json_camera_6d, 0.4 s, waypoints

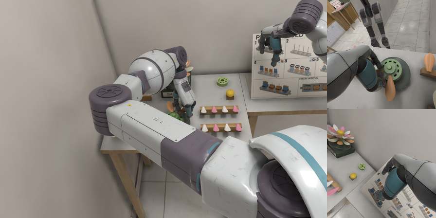R 429 -218 1081, 11 68 72, -25 -68 69, 46, tips 22 12 153, 22 103 155, 8 54 93. L 78 18 1170, -10 66 74, -63 -62 47, 1, tips 24 -43 133, 27 -72 134, 9 -55 79. Base. Camera 928, -11 -68 -72
{"right": {"position": [0.429, -0.218, 1.081], "rotation": [-0.962, 0.256, -0.097, -0.251, -0.684, 0.685], "gripper": 0.046, "thumb": [0.022, 0.012, 0.153], "index": [0.022, 0.103, 0.155], "middle": [0.008, 0.054, 0.093]}, "left": {"position": [0.078, 0.018, 1.170], "rotation": [-0.771, 0.420, -0.478, -0.628, -0.621, 0.468], "gripper": 0.001, "thumb": [0.024, -0.043, 0.133], "index": [0.027, -0.072, 0.134], "middle": [0.009, -0.055, 0.079]}, "base": [0.000, 0.000, 0.000]}

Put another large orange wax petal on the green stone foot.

{"right": {"position": [0.429, -0.219, 1.081], "rotation": [-0.962, 0.256, -0.097, -0.251, -0.683, 0.685], "gripper": 0.045, "thumb": [0.022, 0.013, 0.153], "index": [0.022, 0.103, 0.155], "middle": [0.008, 0.054, 0.093]}, "left": {"position": [0.078, 0.018, 1.171], "rotation": [-0.771, 0.420, -0.478, -0.628, -0.621, 0.469], "gripper": 0.004, "thumb": [0.024, -0.040, 0.133], "index": [0.027, -0.074, 0.134], "middle": [0.009, -0.055, 0.079]}, "base": [0.000, -0.001, 0.000]}
